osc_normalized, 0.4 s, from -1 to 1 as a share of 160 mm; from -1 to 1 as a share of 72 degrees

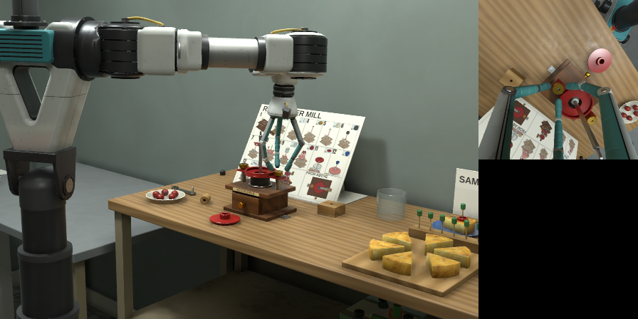R 535 -440 148, 2 5 -100, 19 98 5, 36, tips 0 -24 200, 21 13 200, -21 12 200. Base. Camera -1251 -803 566, 94 25 -21, 26 -96 1

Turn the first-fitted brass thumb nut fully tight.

[-0.002, 0.003, -0.085, 0.000, 0.000, 0.000, 0.60, 0.000, 0.000, 0.000, 0.000, 0.000, 0.000, 0.000, 0.000, 0.000, 0.000, 0.000, 0.000]
